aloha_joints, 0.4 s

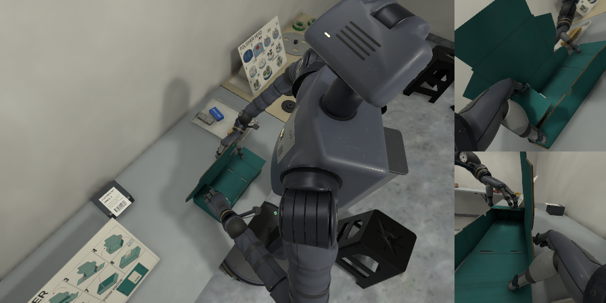R joints 1 51 -56 76 -29 40 81, 277 -202 24, -22 56 -80, 69 66 28, 96, tips 29 -10 124, 22 96 126, 4 106 126, -12 107 122, -28 104 102. L joints -24 30 -36 113 19 -24 -11, 274 59 80, 16 -21 -97, -67 70 -26, 96, tips 15 12 123, 20 -104 125, 4 -107 125, -13 -107 122, -28 -104 102. Torso joints 909. Base. Camera 219 408 1077, 7 -52 -85, -97 -23 6
[-0.416, 0.526, -0.621, 1.965, 0.330, -0.423, -0.192, 1.00, 0.015, 0.012, 0.123, 0.020, -0.104, 0.125, 0.004, -0.107, 0.125, -0.013, -0.107, 0.122, -0.028, -0.104, 0.102, 0.026, 0.888, -0.983, 1.323, -0.500, 0.696, 1.422, 1.00, 0.029, -0.010, 0.124, 0.022, 0.096, 0.126, 0.004, 0.106, 0.126, -0.012, 0.107, 0.122, -0.028, 0.104, 0.102, 0.909, 0.000, 0.000, 0.000]

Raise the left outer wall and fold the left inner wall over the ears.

[-0.350, 0.385, -0.666, 1.976, 0.104, -0.804, -0.244, 1.00, 0.015, 0.010, 0.123, 0.021, -0.106, 0.124, 0.004, -0.106, 0.125, -0.013, -0.107, 0.121, -0.028, -0.104, 0.102, 0.016, 0.850, -0.961, 1.260, -0.504, 0.758, 1.333, 1.00, -0.004, -0.016, 0.118, 0.026, 0.099, 0.126, 0.004, 0.106, 0.126, -0.013, 0.107, 0.122, -0.028, 0.104, 0.102, 0.908, 0.000, 0.000, 0.000]
